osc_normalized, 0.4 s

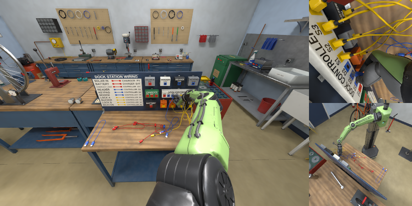R 342 -837 213, 92 -38 -5, -6 0 -100, 1, tips 16 37 124, 16 60 125, 7 45 62, -10 44 55. Base. Head -60 36. Camera 94 -75 708, 41 -70 -58, -86 -50 0

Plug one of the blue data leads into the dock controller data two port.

[-0.003, 0.004, 0.016, 0.006, 0.019, -0.007, 1.00, 0.007, 0.038, -0.025, 0.007, -0.042, -0.031, 0.000, 0.000, 0.000, 0.000, 0.000, 0.007, 0.000, 0.000, 0.000, 0.000, 0.000]
